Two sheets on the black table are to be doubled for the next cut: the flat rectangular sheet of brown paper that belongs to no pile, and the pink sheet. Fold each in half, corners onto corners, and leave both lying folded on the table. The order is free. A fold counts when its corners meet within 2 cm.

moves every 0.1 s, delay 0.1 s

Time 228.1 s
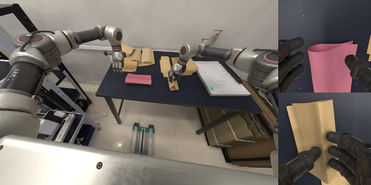C551 R565626382487599501402487514009t500486644i523511647m500513647r477512646e606546309 L464609394500600500521500598060t500540645i523462647m500462647r477463646e405543335

R502505500501500508500
hold
hold
hold
R499505500500500499500t500499501i500500499r500501501
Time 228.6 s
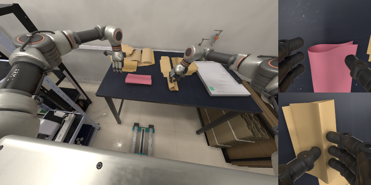C551 R565627381478597503404477514009t500486644i523511647m500513647r477512646e612551306 L464609394500600500521500598060t500540645i523462647m500462647r477463646e406544334

R498509501500500498500t500498501i500502500m500502500r500502501
R497509501500500497500t500497500i500504500m500503500r500504500
R497508501500500496500t500497500i500505500m500504500r500504500
R497507500500500494500i500504500
R498506500499500494500i500503500
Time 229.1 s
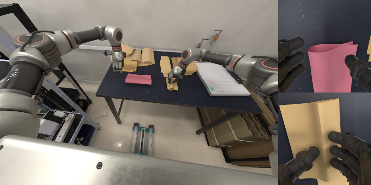C551 R564632382484599502402484514016t500483645i523516647m500516647r477516646e608551308 L464609394500600500521500598060t500540645i523462647m500462647r477463646e406543334

R499504500499500496500
hold
Ri500499500
hold
hold
R499504500500500497500
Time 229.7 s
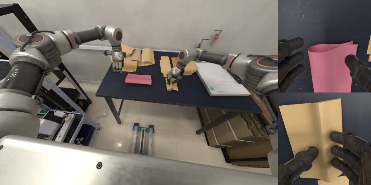C551 R564633382488599502402488514017t500482645i523516647m500517647r477516647e606551309 L464609394500600500521500598060t500540645i523462647m500462647r477463646e406544335

R499507500500500493500
R499508500499500492500i500501500
R498507500499500493500
R499507500499500495500
R500505500
